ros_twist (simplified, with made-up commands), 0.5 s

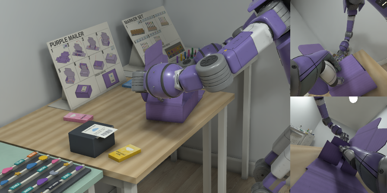R 444 -81 778, -1 63 -78, 18 76 62, 30, tips 49 104 79, 27 143 97, 4 154 102, -17 143 101. L 465 145 891, -3 -50 -87, 5 87 -50, 22, tips 15 -28 124, 21 -64 125, 4 -66 125, -12 -67 122. Base. Camera 42 1823 1548, 26 -90 -36, -96 -26 -5

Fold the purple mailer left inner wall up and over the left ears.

right_twist: {linear: {x: 0.000, y: 0.000, z: 0.000}, angular: {x: 0.00, y: 0.00, z: 0.00}}
right_gripper: {position: 0.033}
right_thumb: {thumb_x: 0.000, thumb_y: 0.000, thumb_z: 0.000}
right_index: {index_x: 0.000, index_y: 0.000, index_z: 0.000}
right_middle: {middle_x: 0.000, middle_y: 0.000, middle_z: 0.000}
right_ring: {ring_x: 0.000, ring_y: 0.000, ring_z: 0.000}
left_twist: {linear: {x: -0.001, y: -0.025, z: -0.014}, angular: {x: 0.00, y: 0.00, z: 0.00}}
left_gripper: {position: 0.026}
left_thumb: {thumb_x: 0.001, thumb_y: 0.003, thumb_z: 0.000}
left_index: {index_x: 0.001, index_y: -0.009, index_z: 0.001}
left_middle: {middle_x: 0.000, middle_y: -0.003, middle_z: 0.001}
left_ring: {ring_x: 0.000, ring_y: -0.003, ring_z: 0.000}
cmd_vel: {linear: {x: 0.000, y: 0.000}, angular: {z: 0.000}}
